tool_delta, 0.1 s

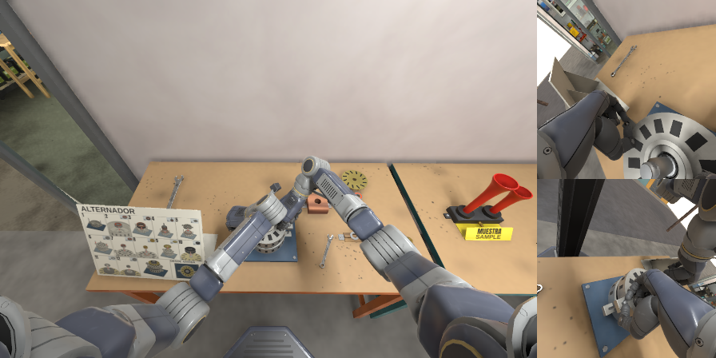R 69 694 366, 0 100 0, -76 0 -65, 1, tips 17 34 106, 18 56 108, 6 43 74, -10 40 66, -21 39 60. L -92 693 365, 0 100 0, 91 0 -42, 2, tips 17 -32 106, 19 -56 108, 7 -43 74, -10 -40 66, -21 -39 59. Base. Head 0 50. Camera 811, 0 77 64, 100 0 0

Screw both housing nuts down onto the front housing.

R500499501501501517499t501503498i500497498m500500497r500500498l500500498 L500500502499499517498t501496498i501502497m500500498r500500498l500500499 B500500500
